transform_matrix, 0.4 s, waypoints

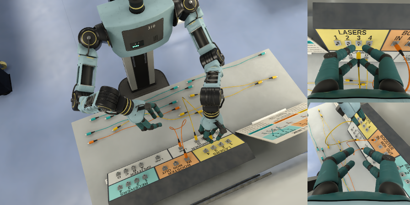R 523 -105 298, 36 61 -71, 86 -51 0, 20, tips 19 -18 131, 19 18 131, -19 18 131, -19 -18 131. L 647 99 195, 47 0 -88, 0 -100 0, 14, tips 19 15 131, 19 -15 131, -19 -10 129, -19 10 129. Base. Camera 767 -188 1075, -37 12 -92, 37 93 -3
right matrix: 0.361 0.861 0.360 0.523 0.606 -0.509 0.611 -0.105 0.709 -0.003 -0.705 0.298; gripper: 0.020; thumb: 0.019 -0.018 0.131; index: 0.019 0.018 0.131; middle: -0.019 0.018 0.131; ring: -0.019 -0.018 0.131
left matrix: 0.884 0.004 0.468 0.647 0.003 -1.000 0.004 0.099 0.468 -0.002 -0.884 0.195; gripper: 0.014; thumb: 0.019 0.015 0.131; index: 0.019 -0.015 0.131; middle: -0.019 -0.010 0.129; ring: -0.019 0.010 0.129
base: 0.000 0.000 0.000

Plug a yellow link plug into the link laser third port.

right matrix: 0.361 0.861 0.360 0.523 0.606 -0.509 0.611 -0.104 0.709 -0.003 -0.705 0.298; gripper: 0.019; thumb: 0.019 -0.017 0.131
left matrix: 0.883 0.004 0.468 0.651 0.002 -1.000 0.003 0.099 0.468 -0.002 -0.883 0.192; middle: -0.021 -0.003 0.126; ring: -0.021 0.003 0.126
